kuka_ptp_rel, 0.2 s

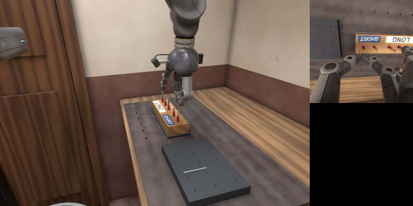R joints 20 51 17 95 -22 43 -100, 636 -41 158, 0 12 -99, 3 99 12, 0, tips 0 -13 175, 30 103 172, 0 9 178, -30 104 172. Torso joints 924. Camera 399 -584 397, 24 89 -40, 96 -27 -3

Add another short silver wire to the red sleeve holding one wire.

PTP_REL {A1 -0.86, A2 0.51, A3 -0.11, A4 -0.17, A5 -0.01, A6 -0.51, A7 0.97}
SET_index({index_x 0.0, index_y -1.0, index_z 0.5})
